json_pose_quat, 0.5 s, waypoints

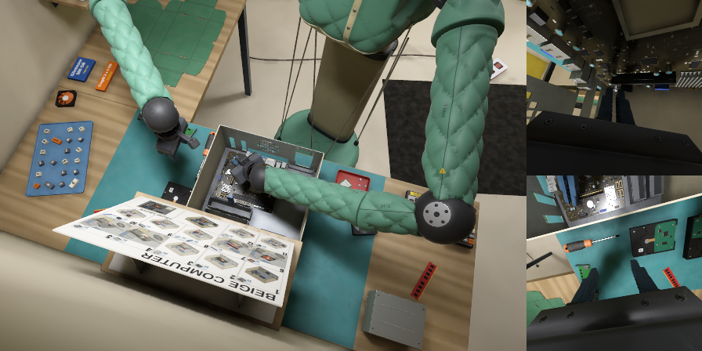R 707 -188 206, 1 -2 -100, 94 34 0, 57. L 584 -77 49, -17 -72 -67, 97 -23 0, 8. Base. Camera 901 297 1138, -28 -23 -93, -60 80 -1
{"right": {"position": [0.707, -0.188, 0.206], "rotation": [0.008, 0.575, 0.818, -0.007], "gripper": 0.057}, "left": {"position": [0.584, -0.077, 0.049], "rotation": [0.252, 0.716, 0.567, -0.318], "gripper": 0.008}, "base": [0.000, 0.000, 0.000]}

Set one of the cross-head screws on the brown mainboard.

{"right": {"position": [0.708, -0.186, 0.207], "rotation": [0.009, 0.575, 0.818, -0.008]}, "left": {"position": [0.579, -0.093, 0.048], "gripper": 0.000}}
